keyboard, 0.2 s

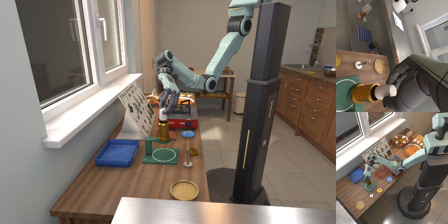R -20 313 871, -36 91 -22, 54 1 -84, 26, tips 20 32 148, 31 77 150, 8 78 150, -13 49 73. Base. Camera 561, 0 35 94, 100 1 0

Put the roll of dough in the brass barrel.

> f8 x15 thumb -1 0 0 ring 0 0 -1
